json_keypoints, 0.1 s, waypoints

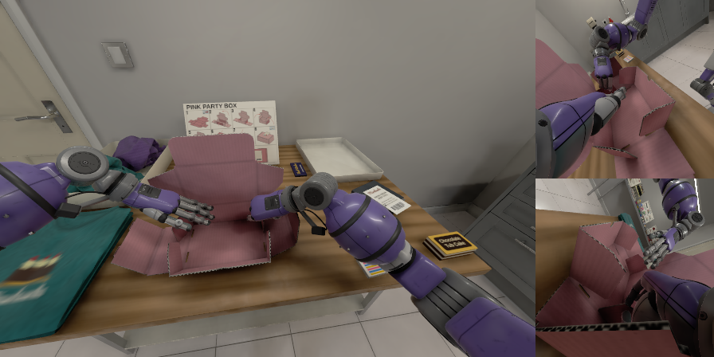R 558 -41 49, 51 8 -86, -2 100 8, 0, tips 16 38 105, 19 52 107, 7 45 63, -10 43 55. L 516 193 87, 1 0 -100, -7 100 -1, 25, tips 56 -104 74, 26 -139 102, 4 -147 108, -18 -146 96. Base. Camera 191 -12 463, 80 -11 -59, -13 -99 0
{"right": {"points": [496.7, -51.0, 151.3, 558.1, -51.3, 47.7, 557.8, -31.4, 49.4], "thumb": [16.0, 37.9, 104.9], "index": [19.5, 51.9, 107.2], "middle": [6.5, 44.9, 62.9], "ring": [-9.8, 42.9, 55.4]}, "left": {"points": [515.0, 193.9, 207.4, 514.5, 215.5, 87.3, 517.5, 171.1, 87.6], "thumb": [55.9, -103.7, 74.1], "index": [26.4, -139.1, 102.2], "middle": [4.4, -147.2, 108.3], "ring": [-17.8, -146.1, 96.4]}, "base": [0.0, 0.0, 0.000]}

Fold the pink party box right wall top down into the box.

{"right": {"points": [496.1, -50.2, 145.3, 556.7, -50.9, 41.2, 556.3, -30.9, 42.8], "thumb": [20.9, 51.8, 97.8], "index": [22.4, 37.8, 96.9], "middle": [6.5, 45.0, 63.0], "ring": [-9.8, 42.5, 55.9]}, "left": {"points": [518.4, 303.7, 194.6, 516.3, 313.2, 72.6, 527.5, 266.4, 78.3], "thumb": [55.8, -103.7, 74.1], "index": [26.8, -141.6, 98.7], "middle": [4.4, -153.3, 102.3], "ring": [-17.9, -147.5, 95.3]}, "base": [0.1, 0.2, 0.000]}
